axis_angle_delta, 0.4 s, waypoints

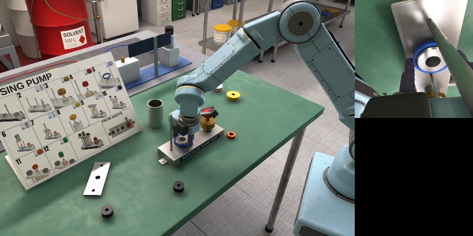R 556 154 53, 0 0 -100, 96 -29 0, 57. Base. Camera 241 816 693, 38 -71 -59, -88 -48 0

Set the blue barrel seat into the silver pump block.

position: 0.0 0.0 -1.3; gripper: 4.9
base: 0.0 0.0 0.0
